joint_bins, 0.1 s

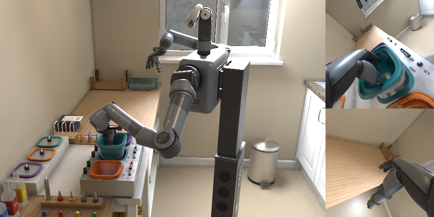R joints -9 85 23 107 -115 77 -138, 500 -446 1199, 1 0 -100, 88 -48 1, 96, tips 17 -13 122, 29 106 123, 6 107 125, -18 107 121. L joints -11 54 0 125 85 -71 -49, 414 262 1000, 2 -8 -100, -31 95 -8, 64, tips 20 -17 127, 29 -101 125, 6 -94 127, -13 -40 66. Torso joints 802. Base. Camera -369 1534 1767, 35 -86 -36, -93 -38 1

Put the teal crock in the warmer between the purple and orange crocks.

127 128 129 128 128 128 128 255 128 128 128 128 128 128 128 128 128 128 128 128 126 125 122 123 123 134 124 255 128 128 128 128 128 128 128 128 128 128 128 128 128 128 128 128
